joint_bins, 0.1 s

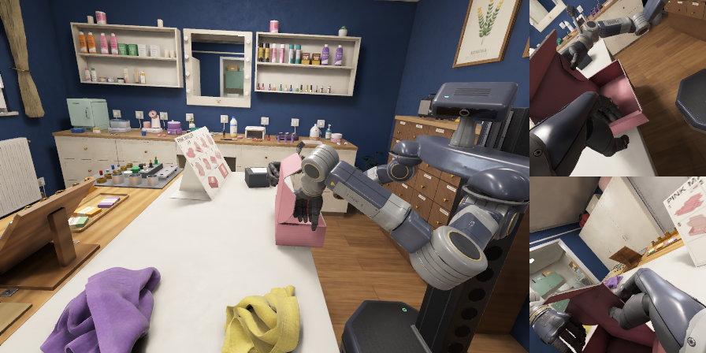R joints 40 59 -51 80 105 -44 28, 614 -70 964, -2 99 -14, 98 4 17, 1, tips 16 31 123, 21 48 125, 4 46 125, -12 47 120, -27 49 109. L joints 35 91 -63 68 109 -96 -44, 519 139 897, -8 4 -100, -10 99 5, 36, tips 15 -22 124, 22 -72 125, 4 -73 125, -12 -73 122, -27 -75 109. Torso joints 361. Base. Camera 667 796 1251, 0 -95 -32, -100 -1 5

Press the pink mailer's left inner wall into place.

128 128 128 128 128 128 128 0 128 128 128 128 128 128 128 128 128 128 128 128 128 128 128 128 127 128 128 127 129 127 93 128 128 128 128 128 128 128 128 128 128 128 128 128 128 128 128 128 128 128
